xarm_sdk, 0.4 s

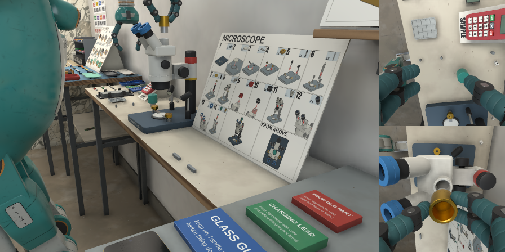R 441 -14 330, 2 0 -100, 100 6 2, 21, tips 0 -20 144, 12 18 146, -12 19 146. L 429 293 229, -1 0 -100, 98 -17 -1, 51, tips 0 35 146, 12 -34 146, -12 -33 146. Base. Camera 34 -898 305, 46 83 -31, 87 -49 0
right.set_servo_cartesian([440.6, -13.8, 330.5, 179.1, 0.1, 93.5])
right.set_gripper_position(142)
right.move_thumb(0.0, -19.8, 143.9)
right.move_index(11.5, 18.0, 146.1)
right.move_middle(-11.5, 18.6, 146.2)
left.set_servo_cartesian([429.1, 293.4, 228.9, -179.5, -0.2, 80.0])
left.set_gripper_position(347)
left.move_thumb(0.0, 35.0, 145.5)
left.move_index(11.5, -33.6, 146.2)
left.move_middle(-11.5, -33.4, 146.1)
base.move(0.0, 0.0, 0.0)

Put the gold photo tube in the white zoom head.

right.set_servo_cartesian([440.9, -10.4, 326.4, 179.1, 0.1, 93.4])
right.set_gripper_position(42)
right.move_thumb(0.0, 6.2, 131.8)
right.move_index(11.5, -6.0, 135.0)
right.move_middle(-11.5, -5.4, 135.2)
left.set_servo_cartesian([428.9, 293.8, 229.2, -179.6, -0.1, 80.0])
left.set_gripper_position(351)
left.move_thumb(0.0, 34.7, 145.5)
left.move_index(11.5, -34.0, 146.3)
left.move_middle(-11.5, -33.8, 146.2)
